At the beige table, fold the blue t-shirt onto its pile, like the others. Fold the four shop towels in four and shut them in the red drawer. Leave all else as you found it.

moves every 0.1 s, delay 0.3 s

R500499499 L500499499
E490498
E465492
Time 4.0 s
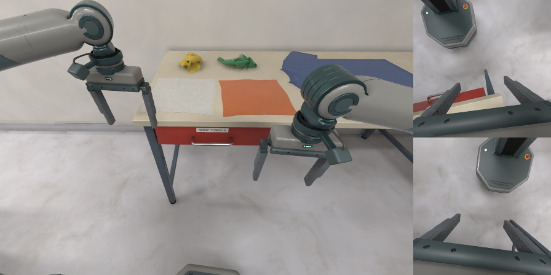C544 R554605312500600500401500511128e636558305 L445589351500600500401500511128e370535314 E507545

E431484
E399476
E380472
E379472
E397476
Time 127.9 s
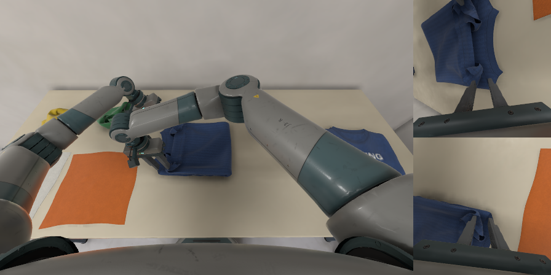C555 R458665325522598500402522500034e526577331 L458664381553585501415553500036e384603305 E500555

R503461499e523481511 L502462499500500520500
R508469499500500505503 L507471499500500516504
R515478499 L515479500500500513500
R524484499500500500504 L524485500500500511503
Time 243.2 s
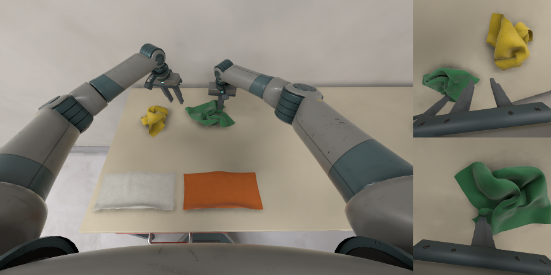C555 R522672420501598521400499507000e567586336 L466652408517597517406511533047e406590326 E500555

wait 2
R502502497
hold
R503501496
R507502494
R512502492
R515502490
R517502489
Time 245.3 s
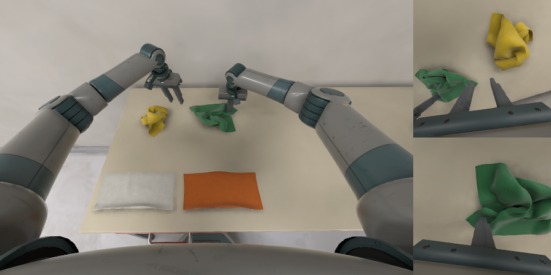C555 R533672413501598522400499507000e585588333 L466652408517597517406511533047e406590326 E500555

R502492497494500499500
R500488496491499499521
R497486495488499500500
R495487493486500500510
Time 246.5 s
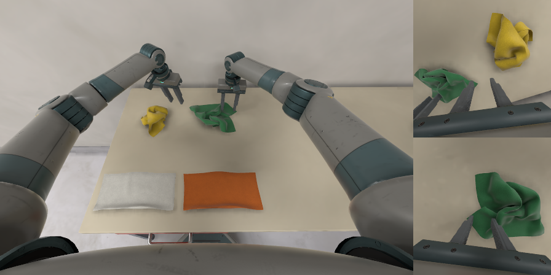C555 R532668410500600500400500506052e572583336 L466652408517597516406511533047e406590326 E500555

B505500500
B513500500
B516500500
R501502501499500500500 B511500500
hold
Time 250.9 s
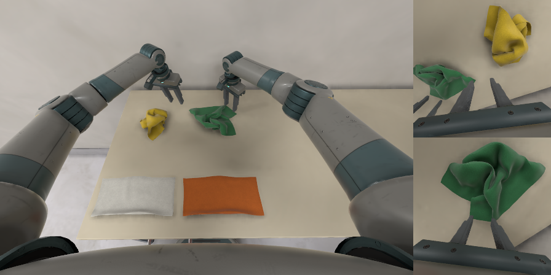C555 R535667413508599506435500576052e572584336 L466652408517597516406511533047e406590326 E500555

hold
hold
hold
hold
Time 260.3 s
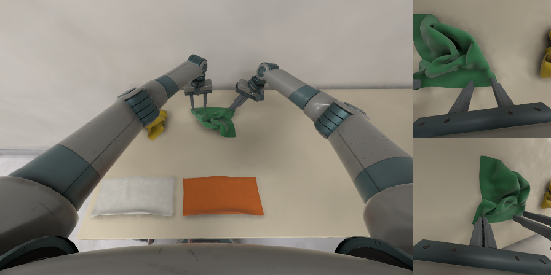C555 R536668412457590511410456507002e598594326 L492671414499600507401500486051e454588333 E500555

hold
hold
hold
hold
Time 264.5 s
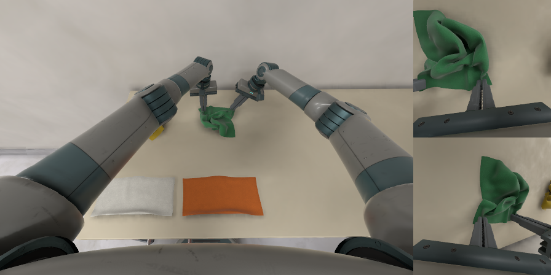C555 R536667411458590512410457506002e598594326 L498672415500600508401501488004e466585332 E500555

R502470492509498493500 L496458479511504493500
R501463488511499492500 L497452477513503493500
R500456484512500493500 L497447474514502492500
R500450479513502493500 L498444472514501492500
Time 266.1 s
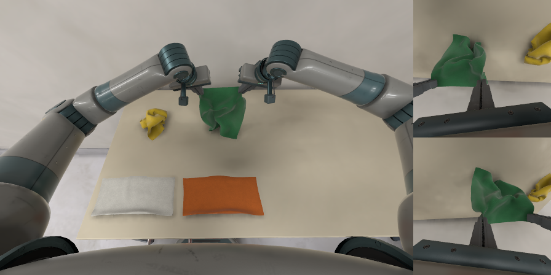C555 R538615386480581555403477499002e628575317 L497616385519581556403523500002e408593326 E500555

R500458464509502499500 L499457463509497500500e502463514
R500466470507501499500 L499465468508497500500e500458514
R500473476506501499500 L499473475e499463511
R499482484504501500500 L498482483503498500500e499474507
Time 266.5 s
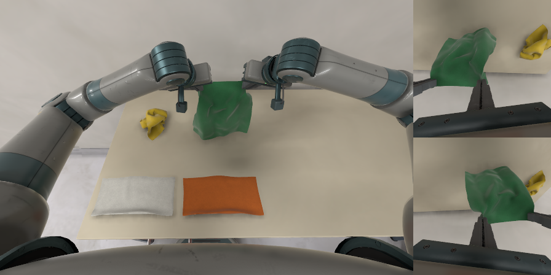C555 R538600374482574565403477499002e631571316 L497601373518573566403523500002e408589328 E500555

L499489490502499500500e500485504
R499495495
hold
hold
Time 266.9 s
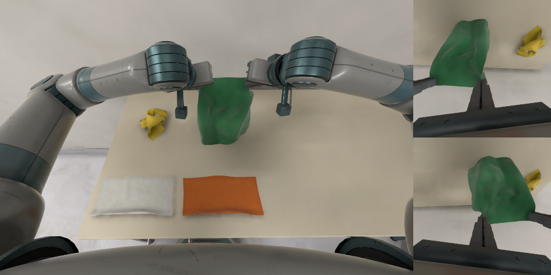C554 R538593368483569570403477499002e631567316 L496594366516569570403523499002e408578332 E500555

hold
hold
hold
L500500499
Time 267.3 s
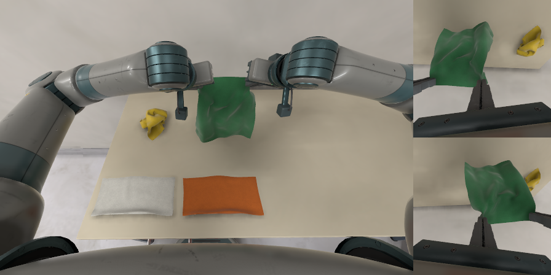C555 R538592367483569570403477499002e631566316 L497593366516569571403523499002e408576332 E500555

L500500500
hold
hold
hold
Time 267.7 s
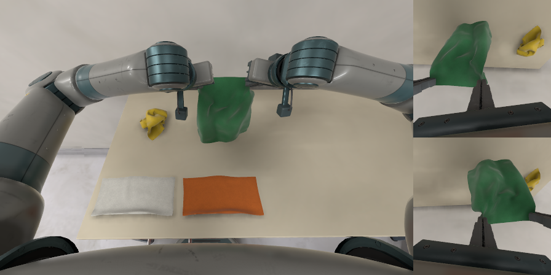C555 R538592367483569570403477499002e631566316 L497593366516569571403523499002e408575332 E500555

hold
hold
hold
hold
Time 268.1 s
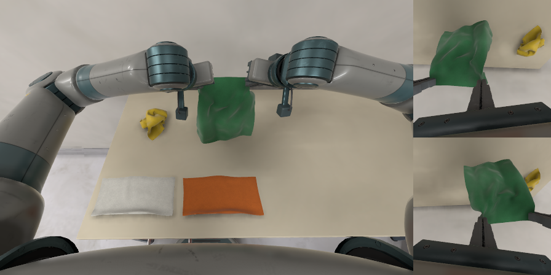C555 R538592367483569570403477499002e631566316 L497593366516569571403523499002e408576332 E500555

hold
hold
hold
hold
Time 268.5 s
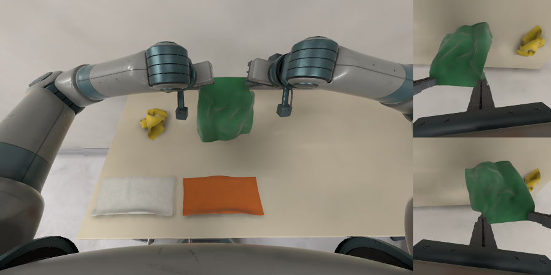C555 R538592367483569570403477499002e631566316 L497593366516569571403523499002e408576332 E500555

R499499504 L499499503e496494500
R499499509499500499500 L499498509499501500500e493488500
R499499519 L499498519498501500500e489481500
R499499527498500499500 L500497529497501500500e490482500
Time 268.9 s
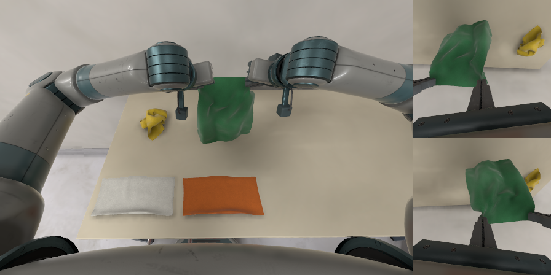C555 R538592367483569570403477499002e631567316 L497593366516569571403523499002e408576332 E500555

R500499537497499500500 L499497538496501500500e493485500
R500499544497499500500 L499497545496501500500e495491500
R500499548496499500500 L499497549496501499500e497493500
R500498549497499500500 L499497550497501499500
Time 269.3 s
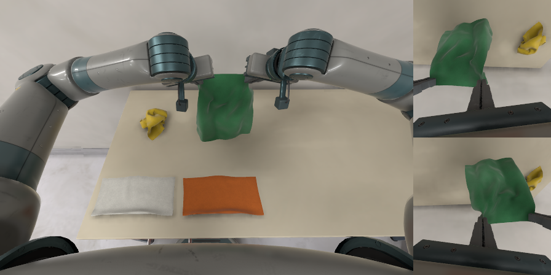C554 R538592373484571569402478499002e630566317 L497593372516570569403522499002e406571333 E500555

R500499549497499500500 L499498550497501499500
R499500549497499500500e485496512 L499499551497501500500e509502503
R500505552e482498513 L500504553497501500500
R500510555498500500500e480500514 L500510555
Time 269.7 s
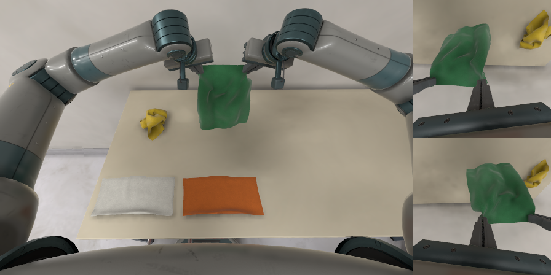C555 R538592387483574565402478499002e628565319 L497592387516574566403522499002e405568333 E500555

R500518552498500500500 L500518552498501499500
R500523544 L499523544
R499526525 L499527525
R499528504502500500500 L499528504502500500500
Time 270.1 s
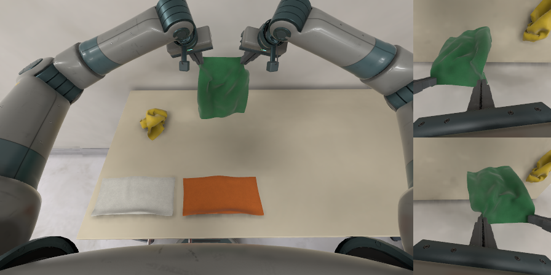C555 R538594404483576563402478499002e623564322 L497594403517576562402522499002e409568334 E500555

R500530482504501500500 L500530482505499500500
R500531466507501500500 L500531465507499500500
R500533456508501500500 L500533455508499500500
R500533451508501500500 L500533451508498500500
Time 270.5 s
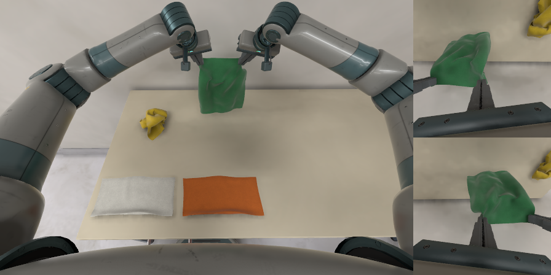C555 R538602411483576562402478500002e619567324 L496602411517576562403523499002e411572333 E500555

R499533452507501500500e516528479 L500533452507498500500e489532485
R499532453506502500500 L500533454506498500500
R499532455505501500500 L499532456505499500500
R500531456505501500500 L499532456504499500500
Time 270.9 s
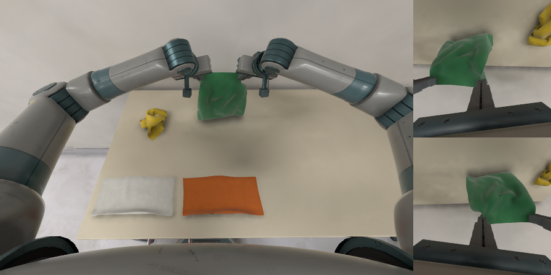C555 R538612399483571569402478499002e625576319 L496612399516571569403523500002e407582330 E500555

R500531456505501500500 L500531456504499500500
R499530456505501500500e506528480 L500530456505499500500e498530484
R500531456504501500500e505528480 L500530456505499500500e498529484
R499531457505501500500e504528480 L500530456505499500500e499529483
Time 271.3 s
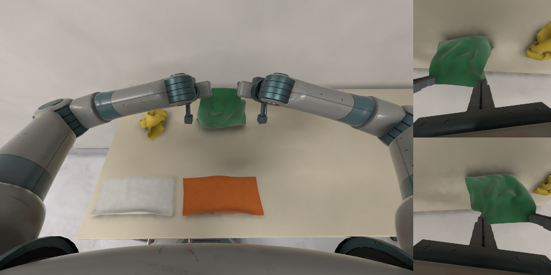C555 R538622386484567573402478499002e629585312 L496622386515567573403523499002e404591325 E500555

R499531457505501500500 L500531456505499500500e500531481
R499531457505501500500 L500531456505499500500e502532480
R500530456505501500500 L500531457505499500500e502533479
R500530456505502500500 L500531457505499500500e503533478
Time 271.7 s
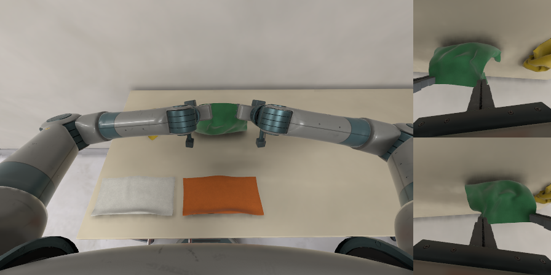C554 R538632373485563576402478499002e631593306 L497632373514563576403522500002e403600320 E500555

R500531457505502500500 L499531457505498500500e504532477
R500531457505502500500 L499531457505498500500e504532476
R499531457505501500500 L499531456505499500500e504531475
R499531456505501500500 L500531456505499500500e504530474
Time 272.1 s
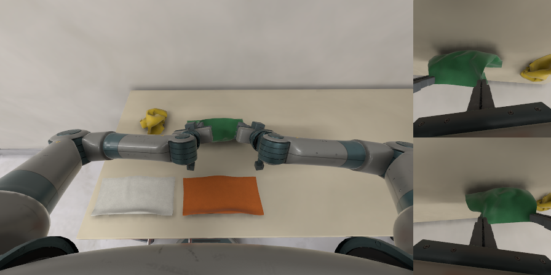C554 R538642360486559580402478499002e632603299 L497642360513559580403522500002e404610314 E500555

R500530456 L500531456504499500500e504529473
R500530457504501500500 L500530457503499500500e504527473
R500528460 L499528460503499500500e504524475
R499525465 L499525465e503521478
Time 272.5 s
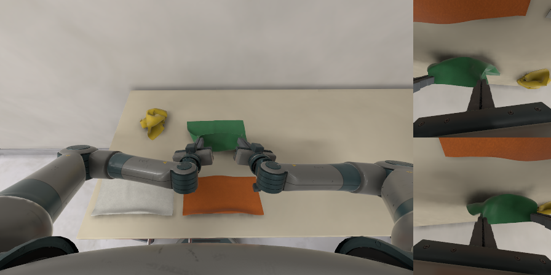C554 R538651348487555583402478500002e632612290 L497652347512555583403522500002e405620307 E500555

R499519473502500500500 L500519473
R499514480 L500514480
R500508487 L500508487
hold
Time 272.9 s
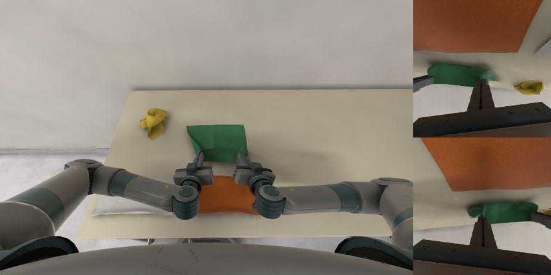C554 R539660336488552584403478500002e631620281 L497660336511552584403522499002e407628299 E500555

hold
hold
hold
R499496503 L500496503
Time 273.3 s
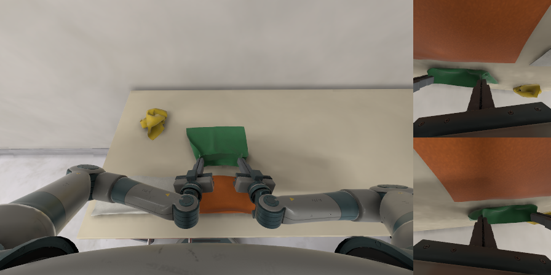C554 R539663332487552585403478499002e631622277 L497663332511552585402522499002e407631296 E500555

R499492508 L500492508
R499485517499500500500 L499485516
R499478524498500500500 L499478524499501499500e496482519
R499470532497499500500 L499471532498501499500e495476525
R499465538497499500500 L499465538497501499500e495471529
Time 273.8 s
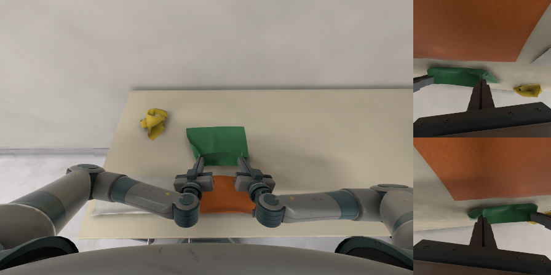C554 R539662334488552585403478499002e631622278 L497662333511552585402522499002e407631296 E500555

R499461541496499500500 L499461542497501500500e496469530
R499459542 L500459543497501500500e496467530
R499458542496499500500 L500457543497501500500e497466529
R499457542 L499456542497501500500e497465528
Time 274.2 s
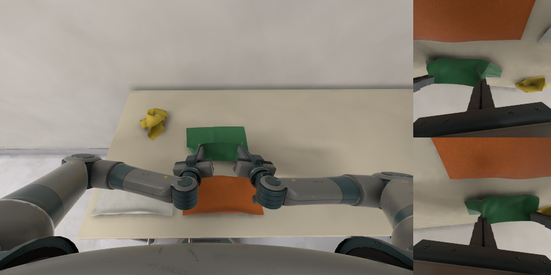C554 R539654343487554583403478499002e632617284 L497654343512554583403523499002e406625302 E500555

R499455542496499500500 L499455541497501500500e497464527
R499454541 L499454540497501500500e497463526
R499453540496499500500 L500453539497501499500e498462525
R499452539496499500500 L500452539496501499500
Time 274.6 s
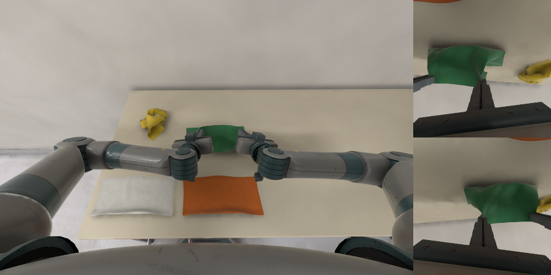C554 R538642356486557581403478500002e632608294 L497641356513557581403522499002e405615311 E500555

R499451539496499500500 L499452538496501499500
R499451538496499500500e495460527 L499451538496501500500
R499452539497499500500 L499452538497501500500
R499453540497499500500 L500454539497501500500
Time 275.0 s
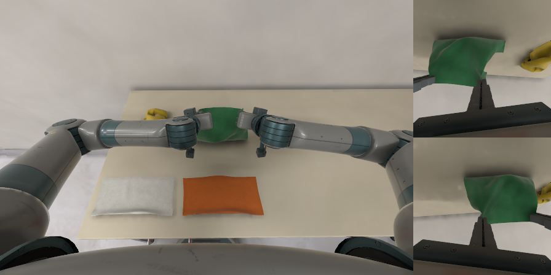C554 R538628369486561578403478500002e631597304 L497628368513560579403523499002e405604319 E500555

R499456541497499500500 L500457541497501500500e502464517
R499459542497499500500 L500460543497501499500e503465515
R499462545497499500500 L499462545497501499500
R499465547 L499464547
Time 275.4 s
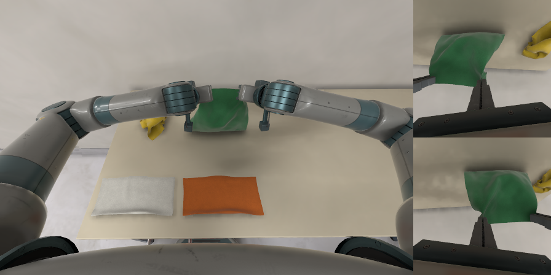C555 R538614381485563576403478499002e630585311 L496614380514563576403523499002e405593325 E500555

R499467550498499500500 L498466550498501500500
R499469552498499500500e481476520 L499468553498501500500
R500473554e479478520 L499473554
R499479556499500500500e478482519 L500479555
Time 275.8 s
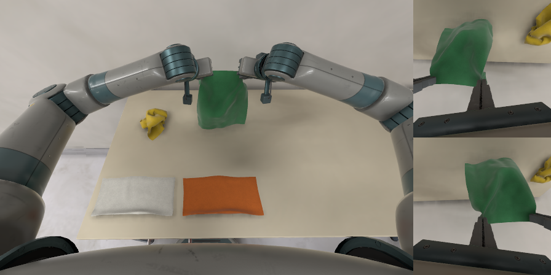C555 R538603395485566573403478499002e627577317 L496603395515565574403523499002e406583329 E500555

R500492558 L499491558
R500504558 L499504559500500499500
R500516549 L499516550e518502505
R500525534 L498525534e513508502
